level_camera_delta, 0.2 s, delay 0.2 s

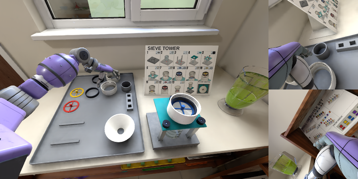R 355 407 -59, 21 0 98, 98 0 -21, 96, tips 15 -12 123, 21 106 124, 4 106 125, -13 107 122. L -155 417 507, 1 100 -1, -81 0 -58, 96, tips 15 20 119, 21 -110 122, 4 -115 121, -12 -115 117. Base. Head 24 43. Camera 501, 0 69 73, 100 0 0

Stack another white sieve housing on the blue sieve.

R500500500t500500500i500500500m500500500r500500500 L496507503501500501500t500500500i500496497m500501499r500499500
